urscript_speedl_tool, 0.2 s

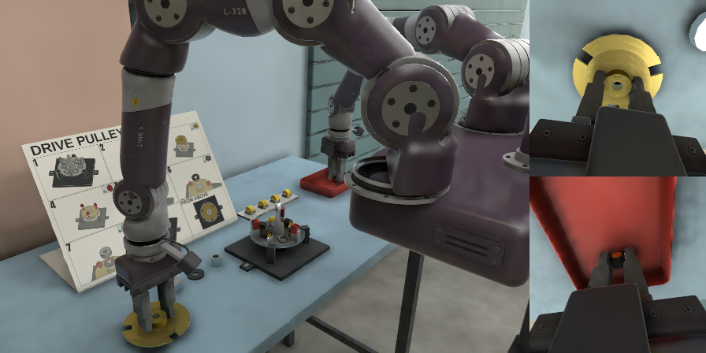R 223 480 1235, 0 100 0, -73 0 68, 19. L -182 476 580, 1 100 0, 68 0 73, 34. Base. Camera 1344, 0 36 93, 100 0 0

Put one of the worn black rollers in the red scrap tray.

speedl(in_tool([-0.003, 0.002, 0.002, 0.00, 0.00, 0.00]), a=5) # right
rq_move(164) # right
speedl(in_tool([0.000, 0.000, 0.000, 0.00, 0.00, 0.00]), a=5) # left
rq_move(254) # left
set_base([0.000, 0.000, 0.00])
